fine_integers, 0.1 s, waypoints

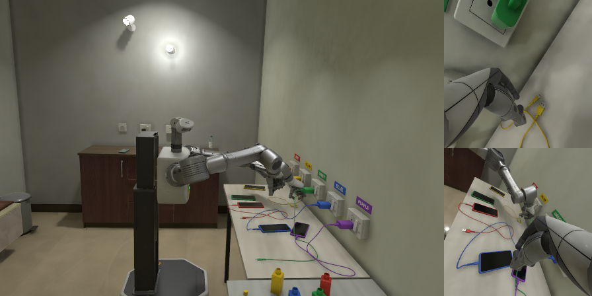R 536 -384 202, 4 8 -100, 51 86 9, 0, tips 18 40 122, 19 60 124, 7 47 80, -11 43 71. L 787 -37 46, 7 34 -94, -98 20 0, 6, tips 17 -35 122, 18 -66 124, 7 -47 80, -11 -43 71. Base. Camera 149 -1730 690, 10 98 -19, 100 -9 4
53555,-38426,20192,8272,30063,1349,0,1798,4046,12239,1906,6026,12361,697,4666,8000,-1076,4346,7112,78743,-3705,4588,-18014,22039,3205,594,1702,-3457,12235,1838,-6636,12378,704,-4705,8025,-1070,-4333,7103,0,0,0

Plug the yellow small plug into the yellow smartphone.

53533,-38340,20189,8219,30104,1383,0,1758,4023,12182,1877,6062,12373,688,4660,8004,-1075,4346,7122,78121,-3822,4438,-18641,22832,2384,616,1744,-3426,12241,1829,-6651,12375,699,-4704,8034,-1073,-4332,7114,25,-91,-4
